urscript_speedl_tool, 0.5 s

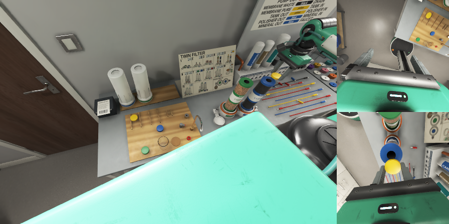R 552 437 512, 1 100 -1, -24 1 97, 45. L -421 201 117, 0 100 0, 90 0 43, 110. Base. Head -25 57. Camera 750, 0 84 55, 100 0 0

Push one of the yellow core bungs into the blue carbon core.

speedl(in_tool([0.048, 0.001, 0.012, 0.00, 0.00, 0.00]), a=5) # right
rq_move(174) # right
speedl(in_tool([0.000, 0.000, 0.000, 0.00, 0.00, 0.00]), a=5) # left
rq_move(0) # left
set_base([0.000, 0.000, 0.000])
set_head([0.00, 0.00])
